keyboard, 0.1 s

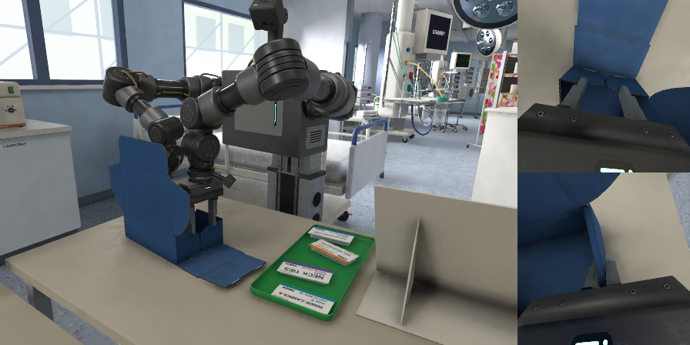R -334 424 975, -28 90 -32, -76 0 65, 9. L -141 373 832, -1 100 0, -65 0 -76, 59. Base. Camera 459, 1 27 96, 100 -2 0

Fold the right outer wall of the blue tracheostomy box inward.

R> f3 x2
